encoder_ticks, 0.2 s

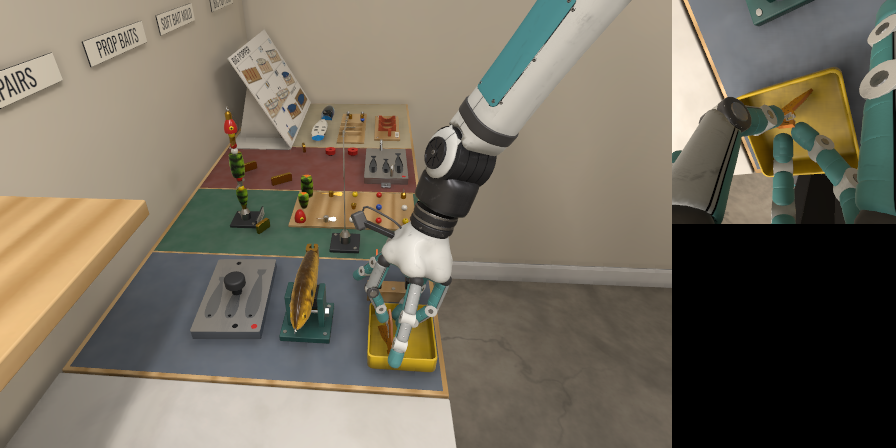R joints -2 27 126 51 22 97, 518 93 57, 18 30 -94, -75 -58 -33, 13, tips 0 -14 146, 98 -32 141, 9 11 147, -9 11 147, -96 -31 142. Torso joints 735. Base. Camera 368 517 529, 41 -72 -56, -88 -48 -3
2021,2357,3486,2624,2302,3150,13,0,-14,146,98,-32,141,9,11,147,-9,11,147,-96,-31,142,735,0,0,2048

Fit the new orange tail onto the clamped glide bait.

2043,2369,3425,2444,2356,3349,22,0,-19,146,109,-36,133,12,15,147,-11,15,147,-108,-35,133,735,0,0,2048
